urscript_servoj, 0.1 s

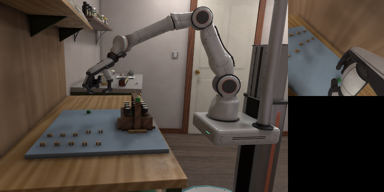R joints 13 19 94 13 40 -48, 715 -78 144, -2 1 -100, 99 15 -2, 20, tips 24 37 155, 24 95 156, 9 62 105, -14 57 94, -30 55 84. Torso joints 484. Base. Camera 626 1004 365, -13 -97 -21, -99 13 2
servoj([0.2270, 0.3333, 1.6487, 0.2286, 0.7060, -0.8321])
rq_move(218)
set_thumb([0.024, 0.037, 0.155])
set_index([0.024, 0.095, 0.156])
set_middle([0.009, 0.062, 0.105])
set_ring([-0.014, 0.057, 0.094])
set_little([-0.030, 0.055, 0.084])
set_torso([0.484])
set_base([0.000, 0.000, 0.0000])

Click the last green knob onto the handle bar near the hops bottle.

servoj([0.2854, 0.5129, 1.5365, 0.3377, 0.6410, -0.9523])
set_thumb([0.024, 0.038, 0.155])
set_base([0.000, 0.000, -0.0002])
